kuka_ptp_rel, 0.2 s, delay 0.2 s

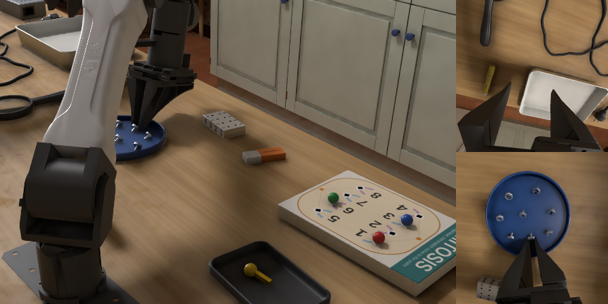R joints 38 50 60 83 84 26, 337 -36 18, -25 -5 -97, -20 98 0, 12. L joints 0 25 72 82 89 0, 399 297 127, 0 -2 -100, 1 100 -2, 75. Camera -174 -773 418, 62 64 -45, 73 -69 2

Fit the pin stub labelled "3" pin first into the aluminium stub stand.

R: PTP_REL {A1 1.08, A2 -6.36, A3 5.73, A4 -4.23, A5 2.16, A6 1.31}
R: GRIP(9.4)
